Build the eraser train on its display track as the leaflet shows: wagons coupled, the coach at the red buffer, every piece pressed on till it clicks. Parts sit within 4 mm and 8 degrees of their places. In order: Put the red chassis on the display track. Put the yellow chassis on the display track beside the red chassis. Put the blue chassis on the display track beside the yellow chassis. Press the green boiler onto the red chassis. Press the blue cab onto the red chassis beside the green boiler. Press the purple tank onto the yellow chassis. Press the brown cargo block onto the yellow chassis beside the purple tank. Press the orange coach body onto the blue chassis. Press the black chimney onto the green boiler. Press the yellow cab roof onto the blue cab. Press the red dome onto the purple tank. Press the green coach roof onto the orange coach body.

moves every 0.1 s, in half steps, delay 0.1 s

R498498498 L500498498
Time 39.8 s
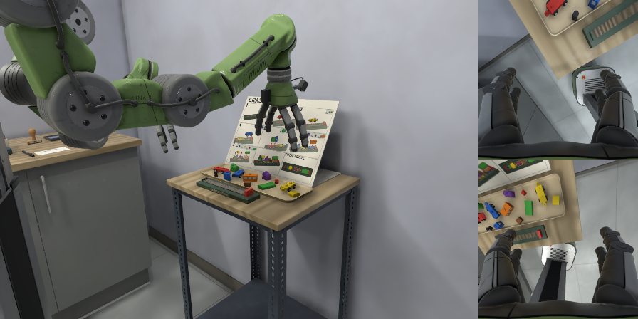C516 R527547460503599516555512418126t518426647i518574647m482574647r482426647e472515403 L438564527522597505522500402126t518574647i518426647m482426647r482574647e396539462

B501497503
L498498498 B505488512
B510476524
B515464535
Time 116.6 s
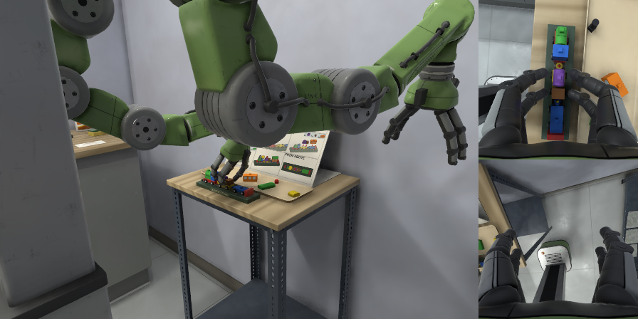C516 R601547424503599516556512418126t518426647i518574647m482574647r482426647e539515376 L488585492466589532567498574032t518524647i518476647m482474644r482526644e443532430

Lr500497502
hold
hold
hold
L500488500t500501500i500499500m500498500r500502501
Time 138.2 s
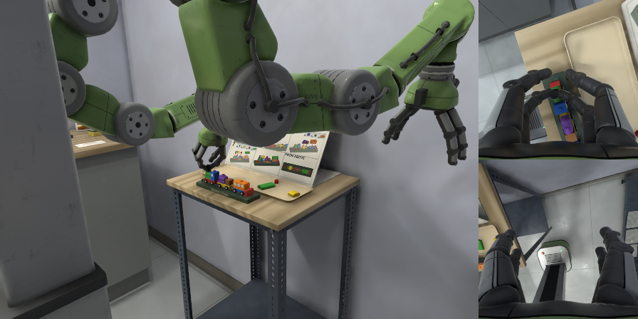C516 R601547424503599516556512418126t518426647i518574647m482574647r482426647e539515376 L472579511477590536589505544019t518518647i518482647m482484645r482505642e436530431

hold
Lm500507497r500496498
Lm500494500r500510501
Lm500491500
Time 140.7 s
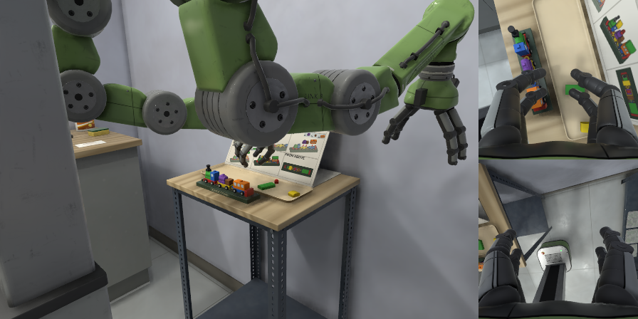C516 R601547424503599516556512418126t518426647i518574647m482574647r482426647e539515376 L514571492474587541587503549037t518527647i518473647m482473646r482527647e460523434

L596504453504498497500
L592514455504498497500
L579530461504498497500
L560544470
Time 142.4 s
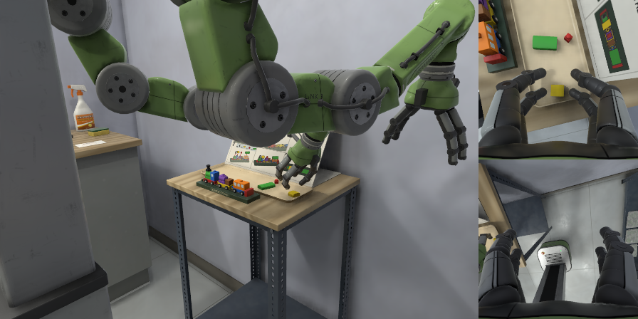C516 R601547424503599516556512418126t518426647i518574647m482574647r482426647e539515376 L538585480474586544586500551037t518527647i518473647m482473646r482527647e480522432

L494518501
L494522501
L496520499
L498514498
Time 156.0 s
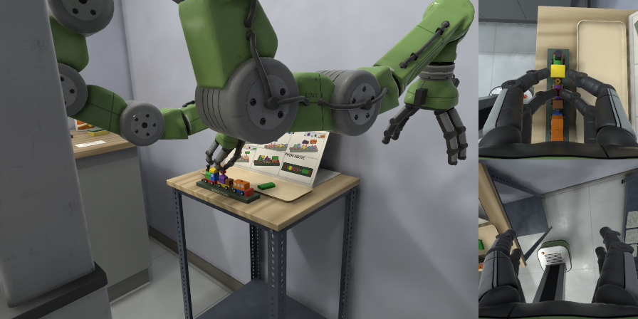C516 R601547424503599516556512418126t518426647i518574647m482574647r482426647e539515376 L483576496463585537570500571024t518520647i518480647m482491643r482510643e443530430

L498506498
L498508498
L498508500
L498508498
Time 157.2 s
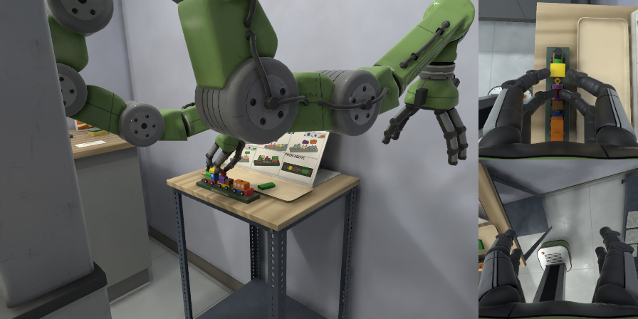C516 R601547424503599516556512418126t518426647i518574647m482574647r482426647e539515376 L483578496463585537570500571024t518520647i518480647m482488642r482511641e443530430

L498502498m500493498r500507498
Lm500491502r500509502
Lm500496504r500504504
Lm500501503r500499503
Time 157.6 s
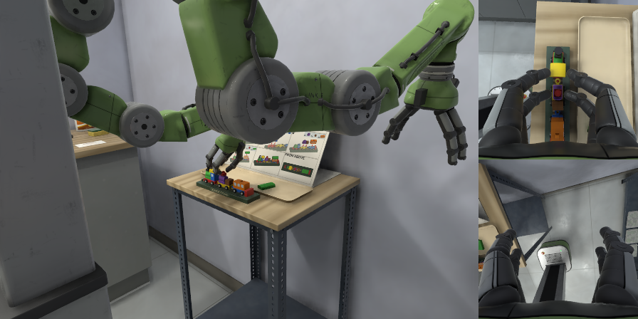C516 R601547424503599516556512418126t518426647i518574647m482574647r482426647e539515376 L483579496463585537570500571024t518520647i518480647m482479643r482521642e442530430

Lm500503503r500497503
Lm500501503r500499503
hold
hold
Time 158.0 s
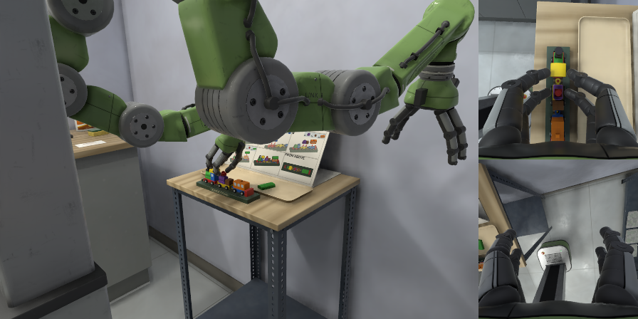C516 R601547424503599516556512418126t518426647i518574647m482574647r482426647e539515376 L483579496463585537570500571024t518520647i518480647m482480647r482519646e442530430

hold
L500488500t500502500i500497500m500497500r500503500
L506476499500502500500t500508500i500492500m500492500r500509500
L526470500500506500500t500513500i500486500m500487500r500514500
L549474502500512500500t500516500i500483500m500483500r500517500
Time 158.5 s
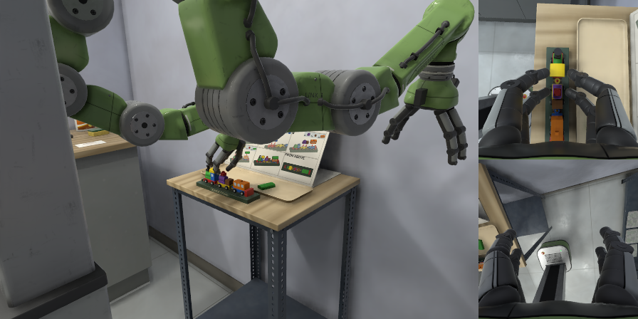C516 R601547424503599516556512418126t518426647i518574647m482574647r482426647e539515376 L485575496463585537571500570033t518525647i518476647m482476647r482524647e444529431

L574484505498518498500
L588494505498522498500
L596500505498524498500
L594508504499522496500t500501500
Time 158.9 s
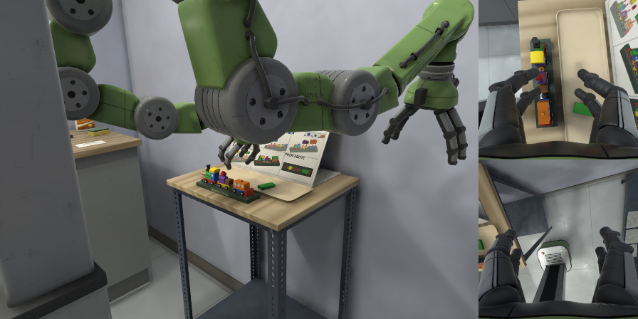C516 R601547424503599516556512418126t518426647i518574647m482574647r482426647e539515376 L501573498468586541580501560060t518538647i518462647m482462647r482538647e456526435

L580522504499520496500
L561536503499516496500
L535542501500510498500
L512538500
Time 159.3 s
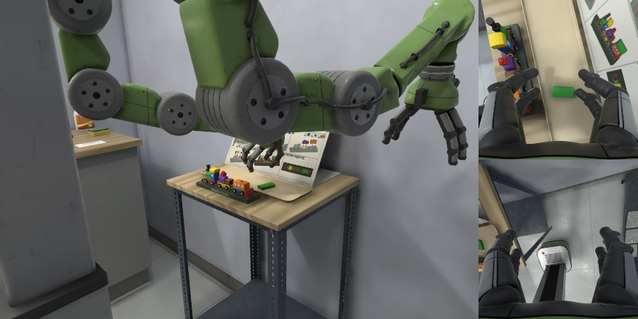C516 R601547424503599516556512418126t518426647i518574647m482574647r482426647e539515376 L518578499474586544587501550062t518539647i518461647m482461647r482539647e464526437

L500528500
L496514501
L496506499
L496504499500502498500
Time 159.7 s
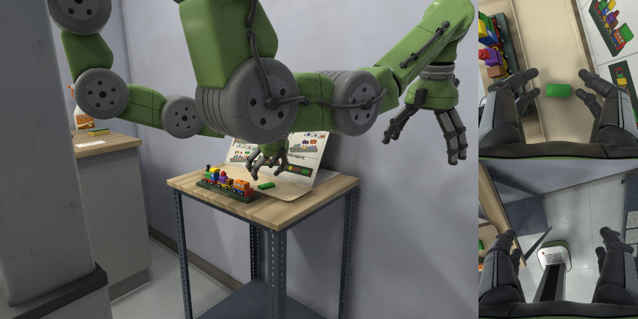C516 R601547424503599516556512418126t518426647i518574647m482574647r482426647e539515376 L518584499475586544587500549062t518539647i518461647m482461647r482539647e464528437

hold
hold
hold
L500508500
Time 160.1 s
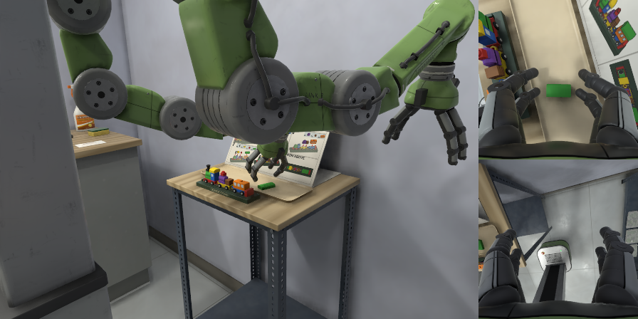C516 R601547424503599516556512418126t518426647i518574647m482574647r482426647e539515376 L518584499476587544588500548062t518539647i518461647m482461647r482539647e464528437

L500518500
L498524500
L498522498502500498500
L498516498
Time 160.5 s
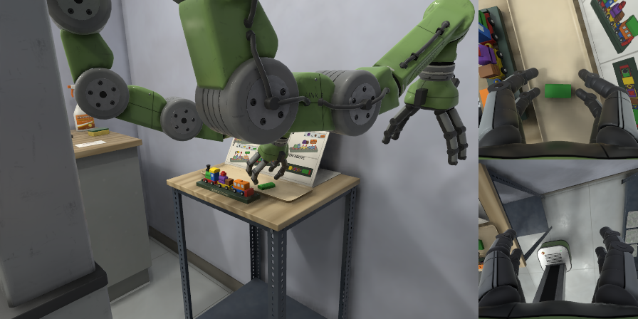C516 R601547424503599516556512418126t518426647i518574647m482574647r482426647e539515376 L519588499476586544588500548062t518539647i518461647m482461647r482539647e464530437

L498508498
hold
hold
hold
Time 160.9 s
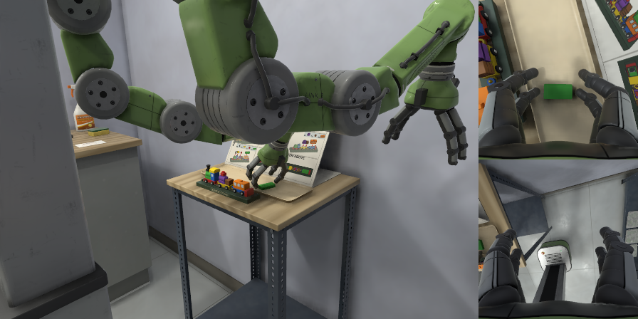C516 R601547424503599516556512418126t518426647i518574647m482574647r482426647e539515376 L519590499476586544588499548062t518539647i518461647m482461647r482539647e464530437

Lm500513500r500488500
Lm500516499r500485499
Lm500517497r500483497
Lm500517496r500483496
Lr500483496
Lr500483496
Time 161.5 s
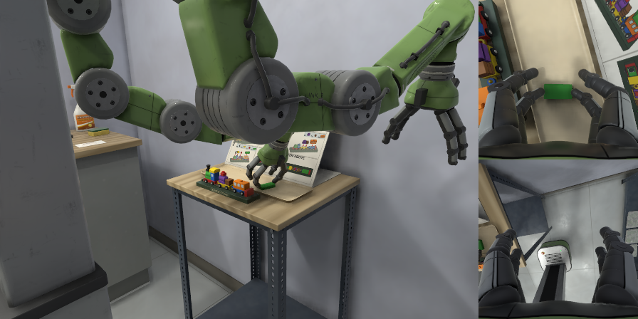C516 R601547424503599516556512418126t518426647i518574647m482574647r482426647e539515376 L519590499477586545588499548062t518539647i518461647m482469647r482530646e464530437

hold
hold
L496502501r500485496
hold
hold
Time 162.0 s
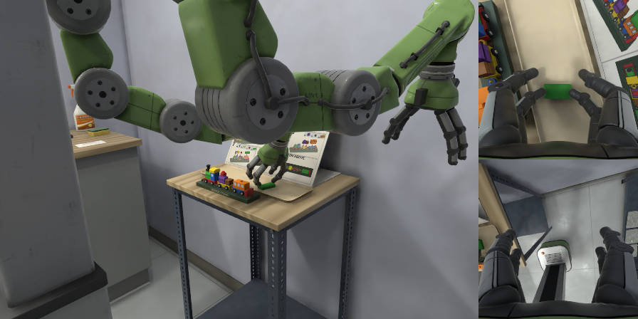C516 R601547424503599516556512418126t518426647i518574647m482574647r482426647e539515376 L519589499477586545588499548062t518539647i518461647m482473646r482526646e464530437

Lm500511498
L496504501m500510498
L496492499
L496476499500502500500
L493448495500510500500r500488496
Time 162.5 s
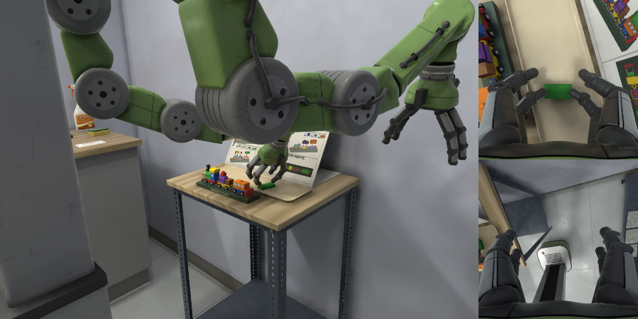C516 R601547424503599516556512418126t518426647i518574647m482574647r482426647e539515376 L519588499476587544588499548062t518539647i518461647m482472646r482526646e463529437

L486432490500522500500
L474436478498544500500
L465450469496562501500
L460470466496574499500
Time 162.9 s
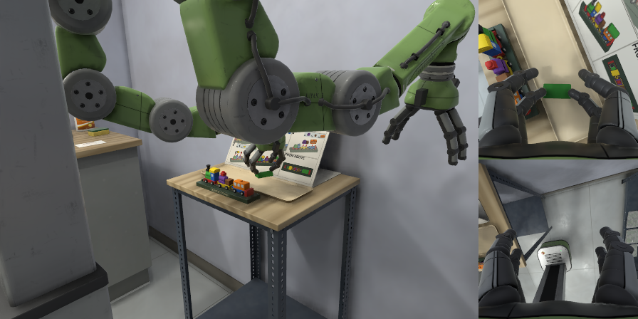C516 R601547424503599516556512418126t518426647i518574647m482574647r482426647e539515376 L516576496488587548597499526062t518539647i518461647m482472646r482525645e451530431

L459484468496576499500
L459494468496576501500
L463498469496574503500
L465500471496570503500
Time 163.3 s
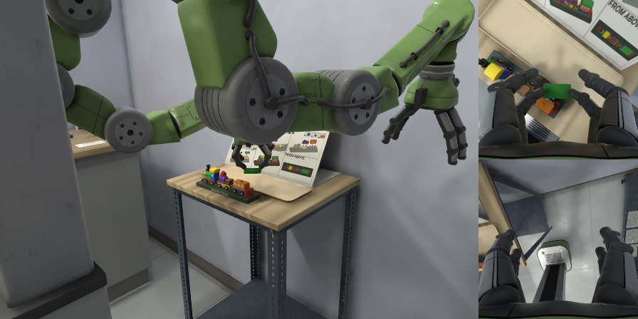C516 R601547424503599516556512418126t518426647i518574647m482574647r482426647e539515376 L508573488515589544596499470062t518539647i518461647m482472646r482525645e432533422

L470502474498562502500
L477502479498548500500
L481504485498534500500
L489508492498520500500
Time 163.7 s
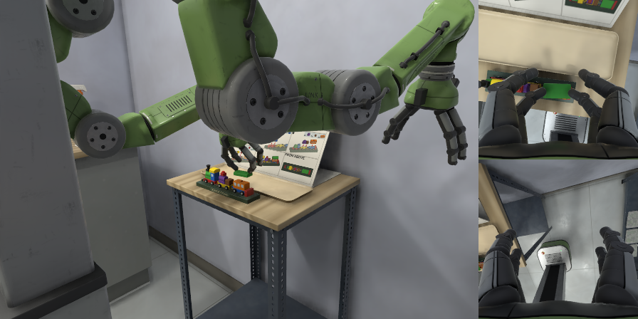C516 R601547424503599516556512418126t518426647i518574647m482574647r482426647e539515376 L503573483530589533575499434062t518539647i518461647m482472646r482525645e423532417

L495510497
L498506500
L498502500
hold
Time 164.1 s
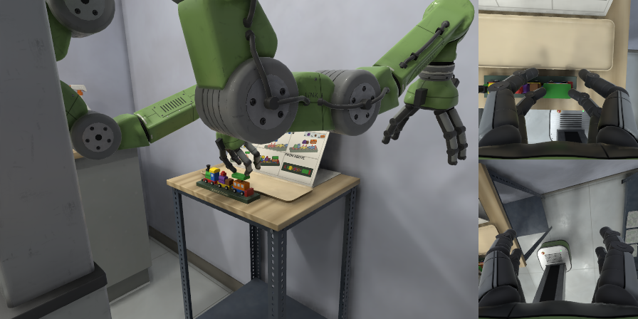C516 R601547424503599516556512418126t518426647i518574647m482574647r482426647e539515376 L502575483532590531571499430062t518539647i518461647m482472646r482525645e423533416

hold
hold
L495500497501502496500
L495502495501506494500
L495504495
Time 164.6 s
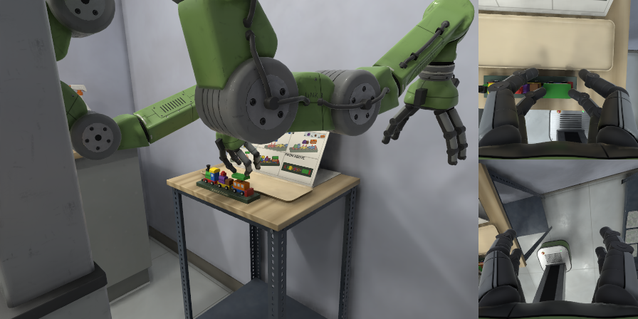C516 R601547424503599516556512418126t518426647i518574647m482574647r482426647e539515376 L502575482534589531571498429062t518539647i518461647m482472646r482525645e421533415

L497504496500502498500
L498506498
L498506500
L498506500
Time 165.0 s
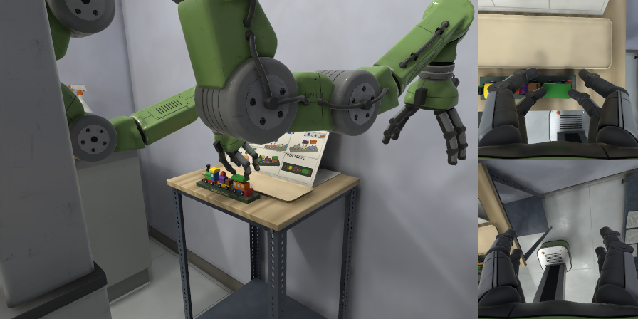C516 R601547424503599516556512418126t518426647i518574647m482574647r482426647e539515376 L502576482535589530569497428062t518539647i518461647m482472646r482525645e421534415

L498508498
L498510498
L498514498
L498516500
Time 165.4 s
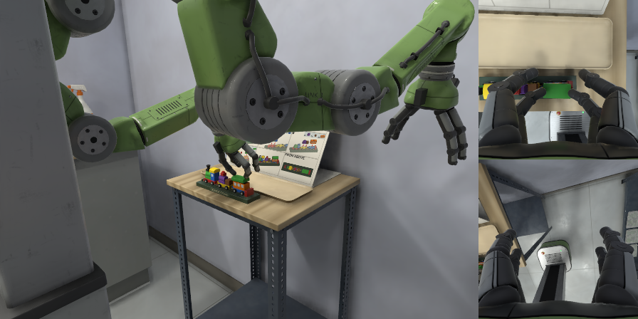C516 R601547424503599516556512418126t518426647i518574647m482574647r482426647e539515376 L502576482536588531569497428062t518539647i518461647m482471646r482525645e421534415

L498518500
L498518500
hold
hold
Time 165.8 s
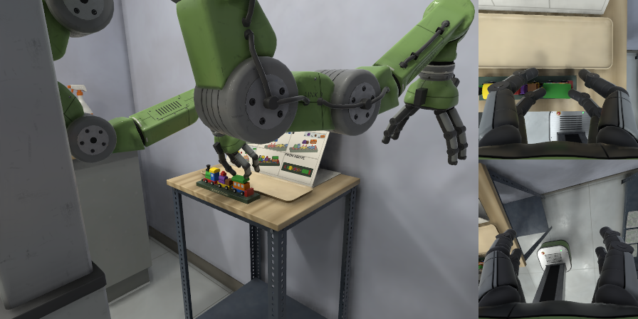C516 R601547424503599516556512418126t518426647i518574647m482574647r482426647e539515376 L502577482536588531569497428062t518539647i518461647m482471646r482525644e421534415

L498508500
L498500500
L498498500
hold
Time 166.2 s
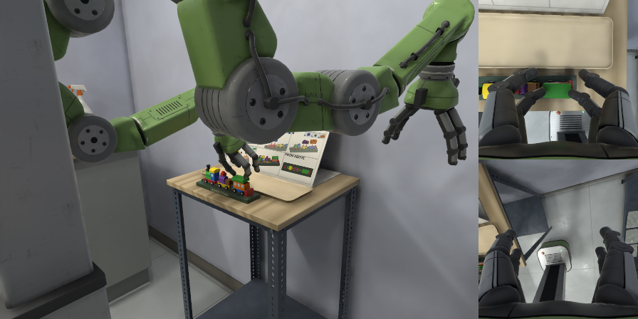C516 R601547424503599516556512418126t518426647i518574647m482574647r482426647e539515376 L502577482535589530569497428062t518539647i518461647m482471646r482525644e421534415

hold
hold
hold
L498504500
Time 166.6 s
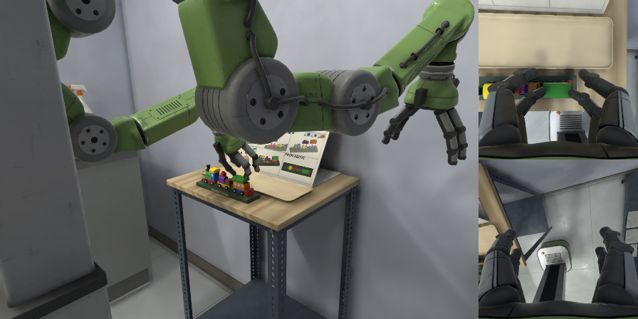C516 R601547424503599516556512418126t518426647i518574647m482574647r482426647e539515376 L502576482535589530569497428062t518539647i518461647m482471646r482525645e421534415

L498506500
L498508498
hold
hold
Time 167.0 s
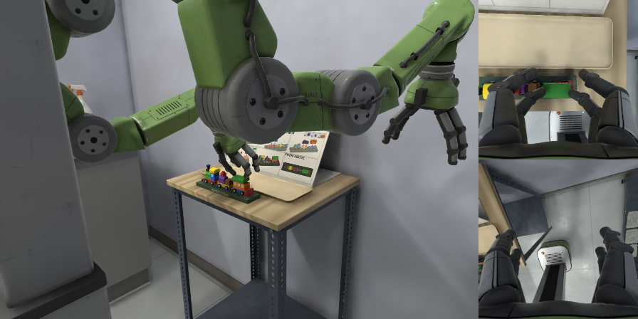C516 R601547424503599516556512418126t518426647i518574647m482574647r482426647e539515376 L502577482536588531569497428062t518539647i518461647m482471646r482525644e421534415

L498506500
L498504500
hold
L498502500
L500502498
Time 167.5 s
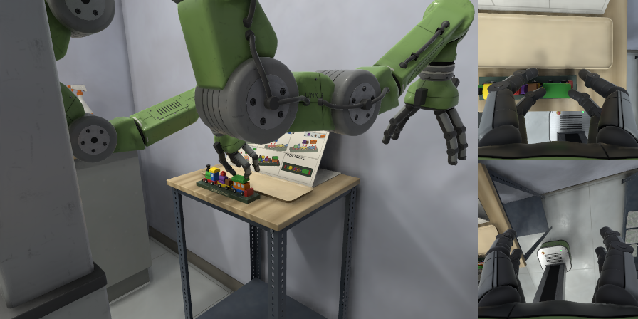C516 R601547424503599516556512418126t518426647i518574647m482574647r482426647e539515376 L502577482535589530569497428062t518539647i518461647m482471646r482525644e421534415

hold
L495498497
L496500499
L498504500
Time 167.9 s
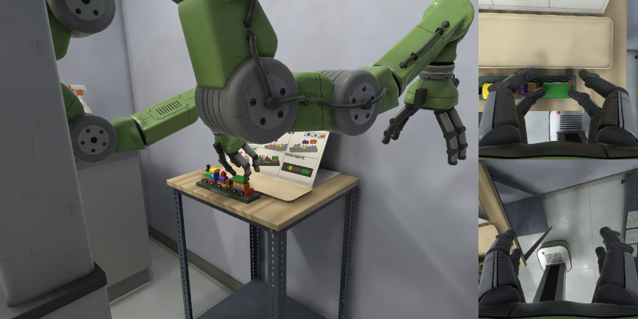C516 R601547424503599516556512418126t518426647i518574647m482574647r482426647e539515376 L502577482535589530569497428062t518539647i518461647m482471646r482525645e421534414

hold
L498506498
hold
L498506498
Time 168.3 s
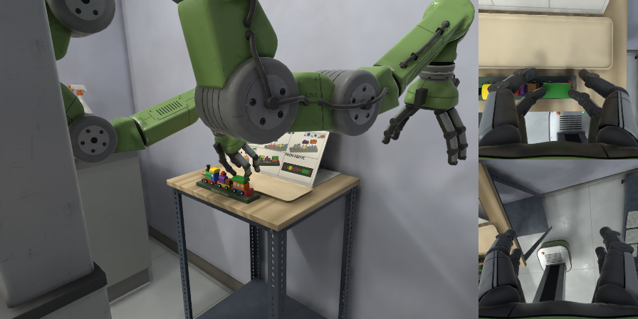C516 R601547424503599516556512418126t518426647i518574647m482574647r482426647e539515376 L502577482535588530569497428062t518539647i518461647m482471646r482525645e421534415

L495506497
hold
L495508497500500500500
L495508497502500502500
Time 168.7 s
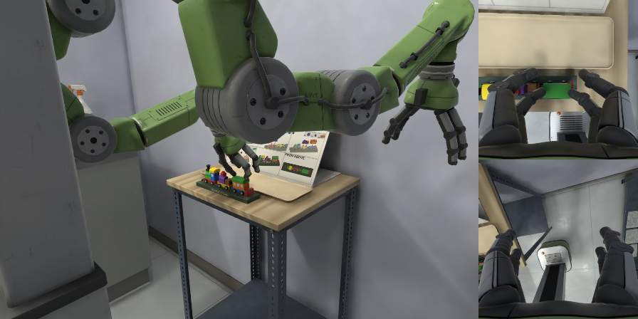C516 R601547424503599516556512418126t518426647i518574647m482574647r482426647e539515376 L502577482535588531569498428062t518539647i518461647m482471646r482525645e420534414

L497510496503500504500
L498512498503502504500
L496514499
L494514499500500502500
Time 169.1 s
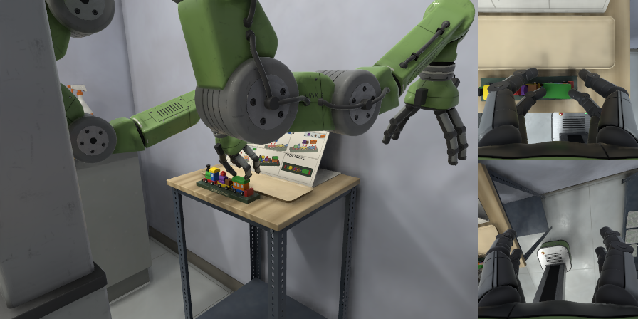C516 R601547424503599516556512418126t518426647i518574647m482574647r482426647e539515376 L502577482534588533569501427062t518539647i518461647m482472646r482526645e421534415

L494514499501500504500
L496514499501500504500
L498500500500500500500
hold
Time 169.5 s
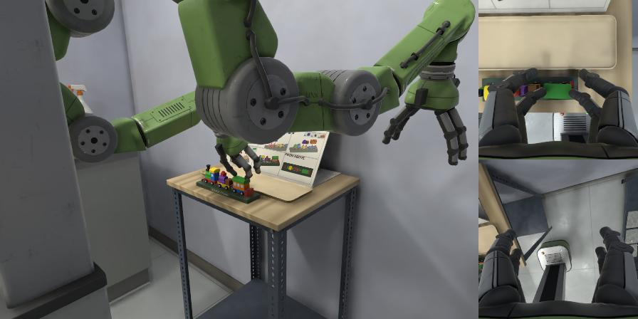C516 R601547424503599516556512418126t518426647i518574647m482574647r482426647e539515376 L502577482533588533569502427062t518539647i518461647m482472646r482526645e421534415

hold
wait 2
Lm500506499r500493498
Lm500487500r500513500
hold
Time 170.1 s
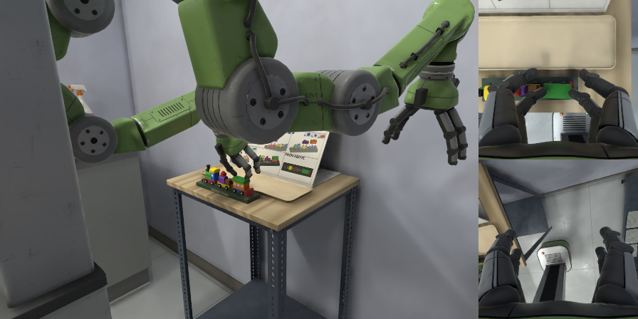C516 R601547424503599516556512418126t518426647i518574647m482574647r482426647e539515376 L502577482533588533569502427062t518539647i518461647m482472646r482526645e421534415

Lm500486500r500514500
L498498500m500491500r500510500
Lm500499500r500502501
Lm500503500r500499501
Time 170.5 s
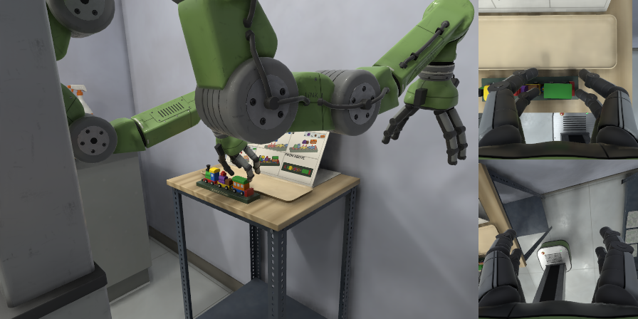C516 R601547424503599516556512418126t518426647i518574647m482574647r482426647e539515376 L502578482533588533569502427062t518539647i518461647m482458646r482541645e421534415

Lr500497501
Lr500498501
hold
hold
L498490498t500502500i500498500m500497501r500503501
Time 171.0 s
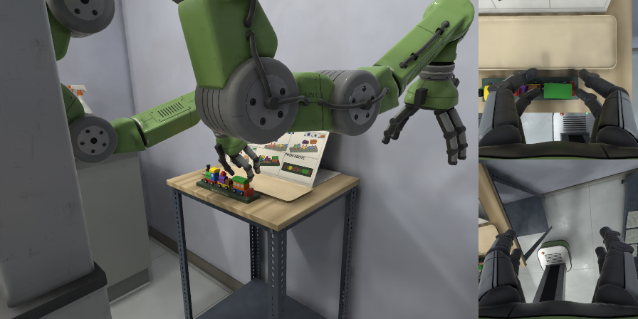C516 R601547424503599516556512418126t518426647i518574647m482574647r482426647e539515376 L502578482533588533569502427062t518539647i518461647m482462646r482538646e421534415

L498478498r500503500
L497460496m500498500
L499446492
L497440482
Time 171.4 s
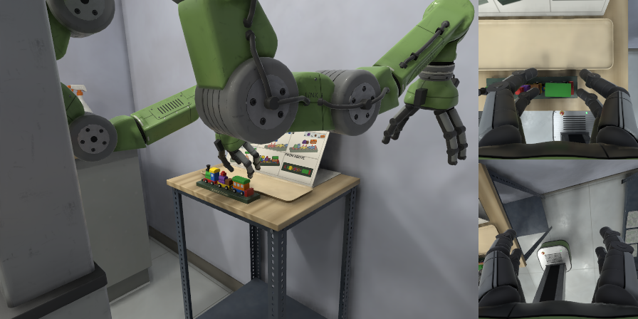C516 R601547424503599516556512418126t518426647i518574647m482574647r482426647e539515376 L502572482533588533569502427065t518541647i518459647m482459647r482541646e421532415

L496440472
L494446464e494490499
L494458460e494498499
L495472466e494502499
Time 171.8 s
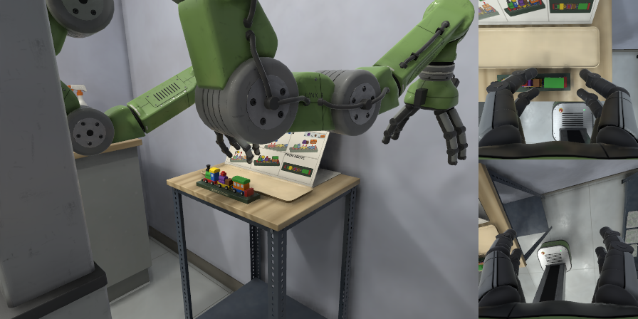C516 R601547424503599516556512418126t518426647i518574647m482574647r482426647e539516376 L502560476533588534569502427065t518541647i518459647m482459646r482541646e419530414

Re502498502 L496482476e498504500
Re500496500 L498490486e502506502
L499496492
hold
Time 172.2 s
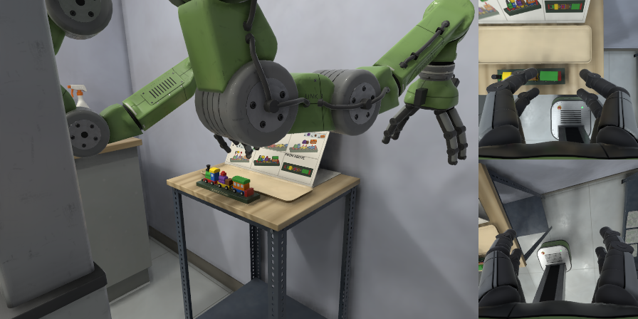C516 R601547424503599516556512418126t518426647i518574647m482574647r482426647e539515376 L501556471533588533569502427065t518541647i518459647m482459646r482541646e419531414

hold
hold
hold
hold
